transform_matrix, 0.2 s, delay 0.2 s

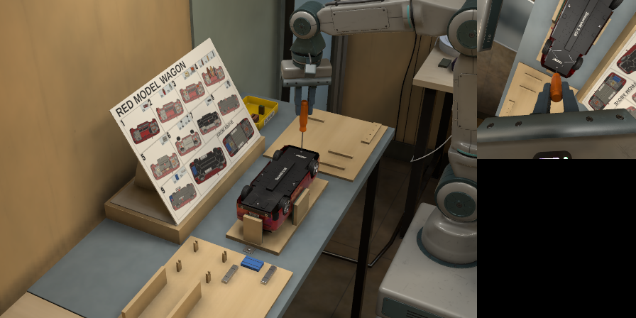R 456 -2 222, 1 0 -100, 84 55 1, 17. Camera -48 1219 983, 40 -72 -57, -88 -48 -2
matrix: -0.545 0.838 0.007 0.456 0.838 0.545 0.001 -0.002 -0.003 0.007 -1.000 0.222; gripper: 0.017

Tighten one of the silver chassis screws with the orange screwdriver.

matrix: -0.887 0.462 0.015 0.456 0.462 0.887 0.000 0.000 -0.014 0.007 -1.000 0.215; gripper: 0.000
